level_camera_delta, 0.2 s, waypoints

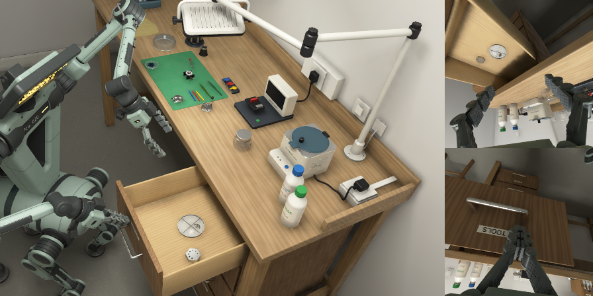R -171 1159 811, 63 70 33, -47 0 88, 0. L -62 991 1008, 59 81 -5, 8 0 100, 106. Camera 1286, 9 70 71, 99 -12 0

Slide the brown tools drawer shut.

R536500513500500500500 L501500500500500501501
